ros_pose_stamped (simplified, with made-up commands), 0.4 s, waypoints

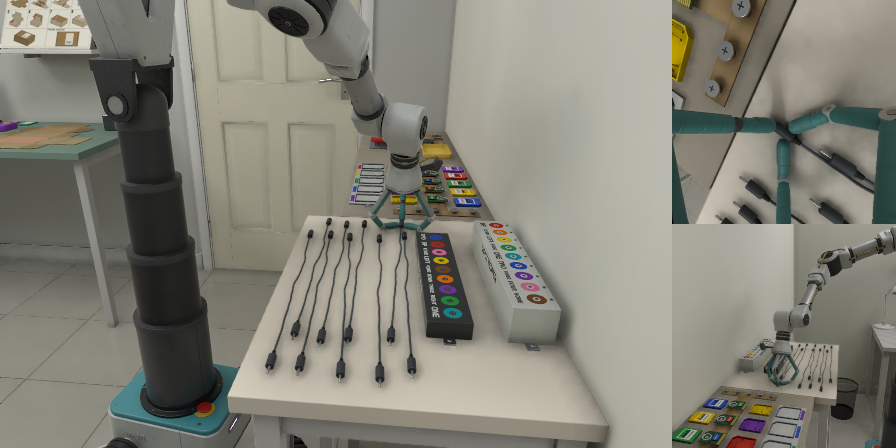R 497 230 -16, -3 35 -93, 10 -93 -35, 17, tips 0 -16 167, 11 6 167, -13 7 167. Base. Camera 611 -817 426, -24 90 -38, 97 25 0
pose: {position: {x: 0.4972, y: 0.2304, z: -0.0159}, orientation: {x: -0.982, y: -0.050, z: 0.006, w: 0.180}}
gripper: {position: 0.0166}
thumb: {thumb_x: 0.0000, thumb_y: -0.0164, thumb_z: 0.1670}
index: {index_x: 0.0114, index_y: 0.0062, index_z: 0.1673}
middle: {middle_x: -0.0131, middle_y: 0.0068, middle_z: 0.1669}
base: {forward: 0.0000, left: 0.0000, turn_left: 0.000}

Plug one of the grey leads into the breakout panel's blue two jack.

pose: {position: {x: 0.4967, y: 0.2315, z: -0.0161}, orientation: {x: -0.982, y: -0.050, z: 0.006, w: 0.181}}
gripper: {position: 0.0000}
thumb: {thumb_x: 0.0000, thumb_y: -0.0107, thumb_z: 0.1644}
index: {index_x: 0.0039, index_y: 0.0021, index_z: 0.1638}
middle: {middle_x: -0.0054, middle_y: 0.0037, middle_z: 0.1639}
base: {forward: 0.0000, left: -0.0001, turn_left: 0.000}
